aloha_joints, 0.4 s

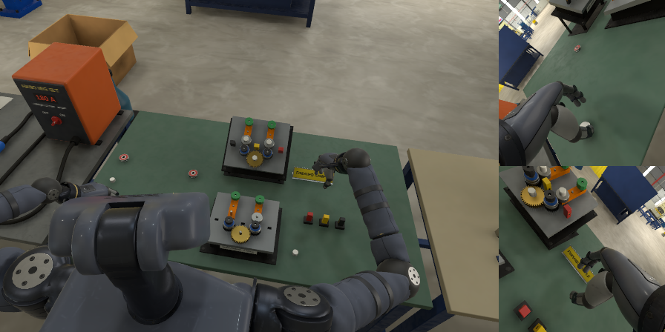R joints 48 50 -35 90 62 -71 3, 620 -322 133, 0 0 -100, 94 34 0, 48, tips 15 15 124, 24 78 126, 6 78 125, -10 40 65, -21 39 59. L joints 92 94 -116 117 88 -32 -14, 416 383 53, 0 -1 -100, -84 54 -1, 48, tips 15 -15 124, 24 -79 125, 7 -78 125, -10 -40 66, -22 -39 59. Torso joints 721. Base. Camera -96 -145 938, 67 7 -74, 15 -99 4
[1.603, 1.637, -2.019, 2.034, 1.530, -0.559, -0.239, 0.50, 0.015, -0.015, 0.124, 0.024, -0.079, 0.125, 0.007, -0.078, 0.125, -0.010, -0.040, 0.066, -0.022, -0.039, 0.059, 0.842, 0.873, -0.609, 1.568, 1.074, -1.247, 0.046, 0.50, 0.015, 0.015, 0.124, 0.024, 0.078, 0.126, 0.006, 0.078, 0.125, -0.010, 0.040, 0.065, -0.021, 0.039, 0.059, 0.721, 0.000, 0.000, 0.000]

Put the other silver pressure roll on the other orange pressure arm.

[1.647, 1.679, -2.068, 1.956, 1.638, -0.563, -0.386, 0.51, 0.015, -0.015, 0.124, 0.024, -0.079, 0.125, 0.007, -0.078, 0.125, -0.010, -0.040, 0.066, -0.022, -0.039, 0.059, 0.843, 0.873, -0.609, 1.567, 1.074, -1.248, 0.045, 0.50, 0.015, 0.015, 0.124, 0.023, 0.079, 0.125, 0.006, 0.078, 0.125, -0.010, 0.040, 0.065, -0.021, 0.039, 0.059, 0.721, 0.000, 0.000, 0.000]
